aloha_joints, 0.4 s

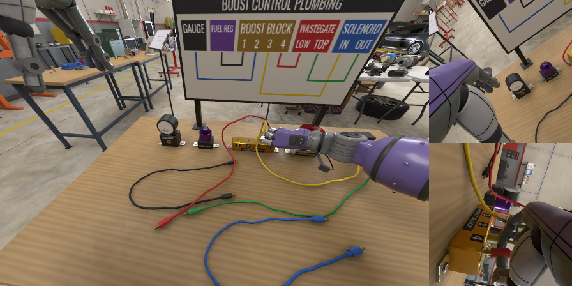R joints 110 57 -95 88 -1 27 9, 649 -145 914, 86 36 -36, -32 93 16, 1, tips 15 35 107, 22 56 108, 7 45 62, -10 43 56. L joints 160 64 -74 119 99 -104 56, 405 233 1180, 0 0 -100, -100 0 0, 96, tips 15 12 123, 21 -106 124, 4 -106 125, -13 -107 122. Torso joints 338. Base. Camera 196 9 1229, 77 8 -63, 10 -100 0
[2.799, 1.124, -1.290, 2.083, 1.722, -1.822, 0.978, 1.00, 0.015, 0.012, 0.123, 0.021, -0.106, 0.124, 0.004, -0.106, 0.125, -0.013, -0.107, 0.122, 1.926, 0.991, -1.651, 1.539, -0.020, 0.469, 0.162, 0.01, 0.015, 0.035, 0.107, 0.022, 0.056, 0.108, 0.007, 0.045, 0.062, -0.010, 0.043, 0.056, 0.338, 0.000, 0.000, 0.000]

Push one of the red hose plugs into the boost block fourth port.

[2.799, 1.124, -1.290, 2.082, 1.722, -1.822, 0.978, 1.00, 0.015, 0.012, 0.123, 0.021, -0.106, 0.124, 0.004, -0.106, 0.125, -0.013, -0.107, 0.122, 1.916, 0.988, -1.642, 1.523, -0.008, 0.486, 0.163, 0.00, 0.019, 0.052, 0.097, 0.022, 0.040, 0.098, 0.007, 0.045, 0.062, -0.010, 0.044, 0.055, 0.338, 0.000, 0.000, 0.000]
